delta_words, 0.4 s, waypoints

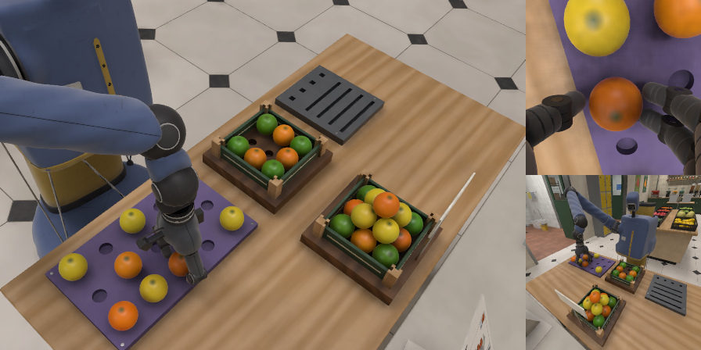R -94 912 502, 0 100 -1, -57 0 82, 57, tips 0 -41 176, 15 39 178, -15 39 178. Base. Camera 945, 6 77 63, 100 -8 0

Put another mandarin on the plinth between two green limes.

R down 3 away 1 tipaway 0 close 5t500504500i500495500m500495500 B500500500
